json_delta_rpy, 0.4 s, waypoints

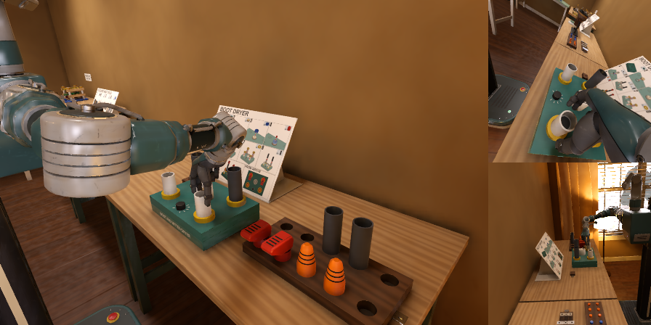R 358 -290 133, -13 3 -99, 25 97 0, 68, tips 15 5 124, 24 88 126, 6 88 125, -10 40 58, -21 40 53. Base. Camera 1 -892 498, 60 71 -37, 75 -66 -5

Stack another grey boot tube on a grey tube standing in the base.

{"arm": {"position": {"x": 24.4, "y": -44.7, "z": 60.3}, "rotation": {"roll": -0.6, "pitch": -0.6, "yaw": -6.8}, "grip": 0.74, "thumb": {"thumb_x": 0.1, "thumb_y": -1.6, "thumb_z": 0.0}, "index": {"index_x": 0.0, "index_y": 1.7, "index_z": -0.1}, "middle": {"middle_x": 0.0, "middle_y": 1.4, "middle_z": 0.0}, "ring": {"ring_x": 0.0, "ring_y": -0.2, "ring_z": 5.4}, "little": {"little_x": 0.5, "little_y": -0.6, "little_z": 4.5}}, "base": {"forward": 0.1, "left": 0.1, "turn_left": 0.0}}
